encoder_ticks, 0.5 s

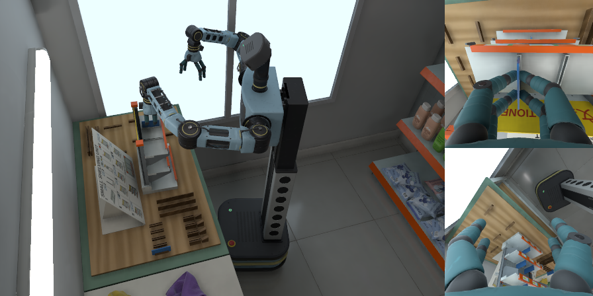R joints -6 82 30 124 100 -108 -116, 357 -362 329, 7 12 -99, -86 50 0, 103, tips 18 -60 131, 19 59 131, -19 59 131, -19 -59 131. L joints 93 5 -80 64 84 -97 -20, 545 -18 304, 9 -3 -100, -19 98 -5, 0, tips 18 6 131, 19 -7 130, -19 -7 130, -19 6 130. Torso joints 779. Base. Camera 267 1374 1611, -3 -68 -73, -100 2 2
1979,2977,2391,3454,3188,824,725,103,18,-60,131,19,59,131,-19,59,131,-19,-59,131,3108,2106,1142,2780,3009,948,1820,0,18,6,131,19,-7,130,-19,-7,130,-19,6,130,779,0,0,2048

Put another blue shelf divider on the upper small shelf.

1979,2978,2391,3454,3188,824,725,103,18,-60,131,19,59,132,-19,59,131,-19,-60,131,3099,2100,1142,2759,3014,946,1808,0,18,-8,124,19,16,116,-19,17,116,-19,-16,117,779,0,0,2048
